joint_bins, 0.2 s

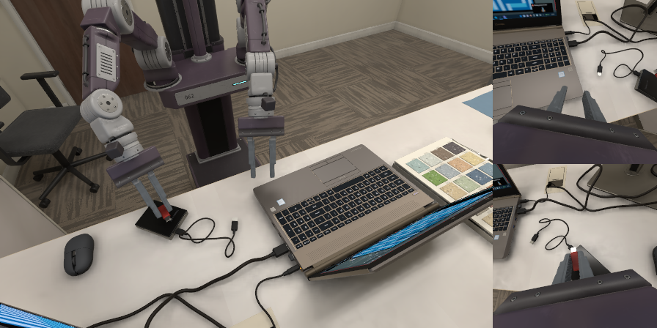R joints 19 45 81 38 31 -61, 624 -295 66, 53 15 -83, 23 -97 -3, 16. L joints -20 47 74 6 25 -9, 628 -31 73, 50 -23 -84, -42 -91 0, 37. Torso joints 498. Camera 1038 -205 555, -67 22 -71, 38 92 -8

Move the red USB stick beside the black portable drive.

131 144 100 85 128 193 0 119 147 107 123 114 136 86 128
